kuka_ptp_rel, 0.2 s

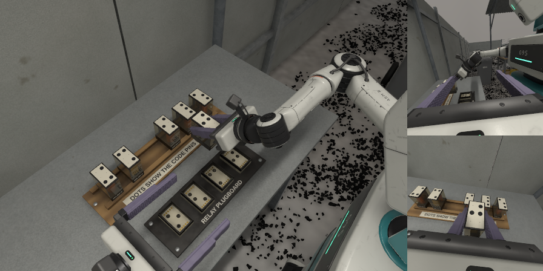R joints 84 36 -85 122 -145 91 86, 557 -124 179, 78 -4 -62, -6 -100 0, 44. L joints 30 39 -3 110 128 -82 137, 384 114 322, -10 -99 -7, -99 9 5, 128. Torso joints 370. Base. Camera 232 304 878, 35 -47 -81, -78 -62 2

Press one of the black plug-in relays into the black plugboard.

R: PTP_REL {A1 -2.78, A2 6.47, A3 -1.27, A4 9.01, A5 -3.05, A6 1.19, A7 2.54}
R: GRIP(34.4)
